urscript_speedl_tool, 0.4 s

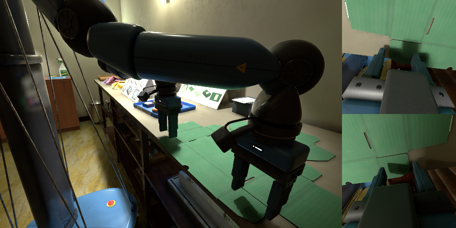R 152 238 245, -2 100 5, 49 5 -87, 60. L -11 238 532, 3 100 -5, 49 -5 -87, 60. Base. Camera 272, 0 32 95, 100 0 0

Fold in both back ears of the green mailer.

speedl(in_tool([0.000, -0.003, 0.022, 0.03, -0.02, 0.00]), a=5) # right
rq_move(92) # right
speedl(in_tool([0.003, 0.004, 0.022, -0.02, 0.01, 0.00]), a=5) # left
rq_move(92) # left
set_base([0.000, 0.000, 0.000])
